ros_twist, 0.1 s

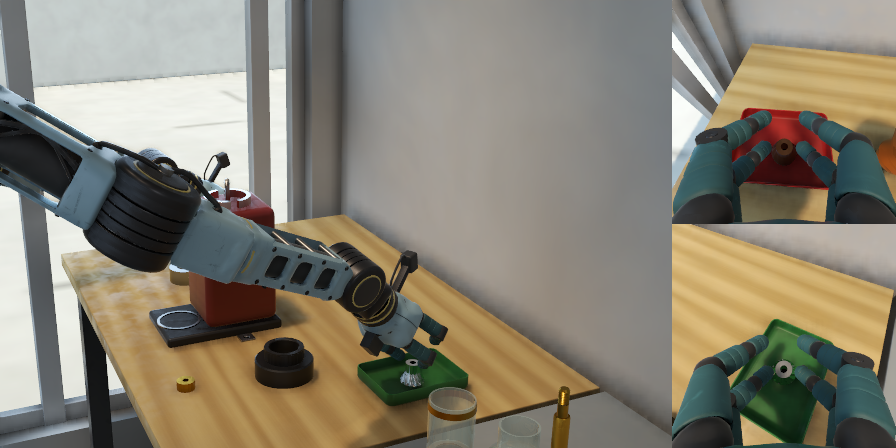R 663 -333 56, 68 23 -70, 32 -95 0, 27, tips 19 -23 131, 19 21 130, -19 19 130, -19 -19 130. L 716 255 59, 81 -1 -59, -1 -100 0, 26, tips 19 22 131, 19 -20 131, -19 -21 131, -19 21 131. Base. Camera -90 -1253 642, 53 78 -33, 83 -56 1

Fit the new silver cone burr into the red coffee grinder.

right_twist: {linear: {x: 0.009, y: 0.007, z: -0.009}, angular: {x: 0.00, y: 0.00, z: 0.00}}
right_gripper: {position: 0.032}
right_thumb: {thumb_x: 0.000, thumb_y: 0.000, thumb_z: 0.000}
right_index: {index_x: 0.000, index_y: 0.000, index_z: 0.000}
right_middle: {middle_x: 0.000, middle_y: 0.000, middle_z: 0.000}
right_ring: {ring_x: 0.000, ring_y: 0.000, ring_z: 0.000}
left_twist: {linear: {x: -0.040, y: -0.010, z: 0.018}, angular: {x: 0.17, y: 0.19, z: -0.25}}
left_gripper: {position: 0.032}
left_thumb: {thumb_x: 0.000, thumb_y: 0.000, thumb_z: 0.000}
left_index: {index_x: 0.000, index_y: 0.000, index_z: 0.000}
left_middle: {middle_x: 0.000, middle_y: 0.010, middle_z: -0.004}
left_ring: {ring_x: 0.000, ring_y: 0.000, ring_z: 0.000}
cmd_vel: {linear: {x: 0.000, y: 0.000}, angular: {z: 0.00}}
